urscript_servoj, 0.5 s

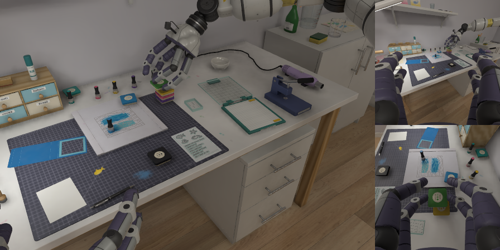R joints -65 131 54 75 -31 46 -150, 935 -398 884, 38 61 -69, 85 -52 1, 55, tips 29 -40 234, 29 40 234, -29 42 235, -29 -42 235. L joints 19 32 14 120 -84 70 -120, 686 321 1010, 51 -86 -7, -86 -52 2, 202, tips 29 117 235, 29 -117 234, -29 -117 234, -29 117 234. Torso joints 462. Camera 351 521 1453, 35 -72 -60, -90 -44 0
servoj([-1.1398, 2.2848, 0.9377, 1.3106, -0.5338, 0.8029, -2.6123]) # right
rq_move(185) # right
set_thumb([0.029, -0.040, 0.234]) # right
set_index([0.029, 0.040, 0.234]) # right
set_middle([-0.029, 0.042, 0.235]) # right
set_ring([-0.029, -0.042, 0.235]) # right
servoj([0.3383, 0.5565, 0.2388, 2.0989, -1.4697, 1.2177, -2.0970]) # left
rq_move(0) # left
set_thumb([0.029, 0.117, 0.235]) # left
set_index([0.029, -0.117, 0.234]) # left
set_middle([-0.029, -0.117, 0.234]) # left
set_ring([-0.029, 0.117, 0.234]) # left
set_torso([0.462])

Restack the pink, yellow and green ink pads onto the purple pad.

servoj([-1.1392, 2.2673, 0.8782, 1.2945, -0.4609, 0.7942, -2.7001]) # right
rq_move(184) # right
set_thumb([0.029, -0.041, 0.234]) # right
set_index([0.029, 0.041, 0.234]) # right
set_middle([-0.029, 0.033, 0.233]) # right
set_ring([-0.029, -0.034, 0.234]) # right
servoj([0.3407, 0.5578, 0.2380, 2.0993, -1.4699, 1.2183, -2.0942]) # left
set_torso([0.461])
